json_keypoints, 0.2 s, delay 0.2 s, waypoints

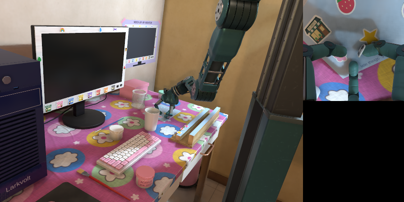R 287 -402 1, 19 0 -98, -98 1 -19, 29, tips 0 -22 137, 22 13 136, -18 11 137. Base. Camera 188 798 548, 14 -92 -36, -98 -19 11
{"arm": {"points": [264.5, -401.9, 119.3, 310.9, -402.6, 6.0, 262.9, -401.9, -3.2], "thumb": [0.0, -21.9, 136.8], "index": [21.8, 12.6, 135.9], "middle": [-18.3, 10.6, 137.1]}, "base": [0.0, 0.0, 0.000]}

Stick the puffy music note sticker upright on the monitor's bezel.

{"arm": {"points": [263.6, -402.2, 119.4, 312.3, -403.4, 6.6, 260.4, -402.9, -3.4], "index": [23.7, 13.8, 136.6], "middle": [-19.4, 11.0, 137.0]}, "base": [0.8, 0.0, -0.001]}
